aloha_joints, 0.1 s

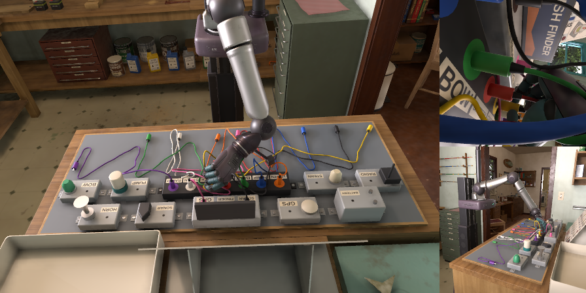R joints -4 74 14 72 79 -65 -106, 670 -63 965, -13 -81 -57, 98 -18 3, 2, tips 16 34 106, 18 58 109, 6 45 63, -10 43 56, -22 42 51. Torso joints 863. Base. Camera 1318 32 1708, -73 -5 -68, 0 100 -6
[-0.070, 1.288, 0.237, 1.265, 1.372, -1.142, -1.847, 0.02, 0.016, 0.034, 0.106, 0.018, 0.058, 0.109, 0.006, 0.045, 0.063, -0.010, 0.043, 0.056, -0.022, 0.042, 0.051, 0.863, 0.000, 0.000, 0.000]

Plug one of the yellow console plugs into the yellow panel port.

[-0.072, 1.307, 0.234, 1.258, 1.370, -1.141, -1.839, 0.00, 0.020, 0.057, 0.091, 0.023, 0.035, 0.091, 0.006, 0.045, 0.063, -0.011, 0.042, 0.056, -0.021, 0.042, 0.051, 0.862, 0.000, 0.000, 0.000]
